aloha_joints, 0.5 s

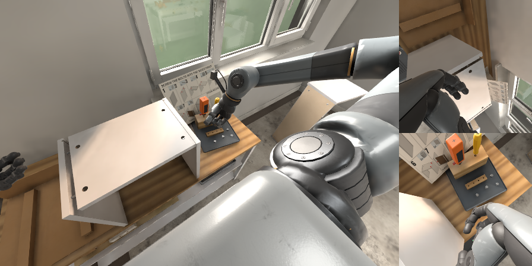R joints 50 114 -74 122 -64 49 -93, 402 -261 1076, -5 80 -60, 27 -57 -78, 17, tips 17 22 108, 26 68 109, 6 44 75, -13 40 67. L joints 47 128 -72 127 3 48 -116, 454 249 1265, 31 -94 11, -18 6 98, 74, tips 17 -2 124, 28 -92 125, 6 -93 124, -17 -92 121. Torso joints 768. Base. Head -33 54. Camera 112 -40 1518, 50 -32 -80, -54 -84 0
[0.823, 2.238, -1.261, 2.211, 0.046, 0.837, -2.029, 0.78, 0.017, -0.002, 0.124, 0.028, -0.092, 0.125, 0.006, -0.093, 0.124, -0.017, -0.092, 0.121, 0.873, 1.981, -1.286, 2.131, -1.120, 0.859, -1.621, 0.18, 0.017, 0.022, 0.108, 0.026, 0.068, 0.109, 0.006, 0.044, 0.075, -0.013, 0.040, 0.067, 0.768, 0.000, 0.000, 0.000, -0.568, 0.934]

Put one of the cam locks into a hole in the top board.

[0.755, 2.176, -1.219, 2.150, 0.077, 0.893, -1.747, 0.62, 0.017, -0.006, 0.124, 0.027, -0.087, 0.125, 0.006, -0.088, 0.124, -0.017, -0.087, 0.121, 0.811, 1.833, -1.275, 2.021, -1.600, 1.002, -1.228, 0.14, 0.017, 0.025, 0.107, 0.025, 0.064, 0.108, 0.006, 0.044, 0.073, -0.013, 0.040, 0.065, 0.768, 0.000, 0.000, 0.000, -0.567, 0.934]
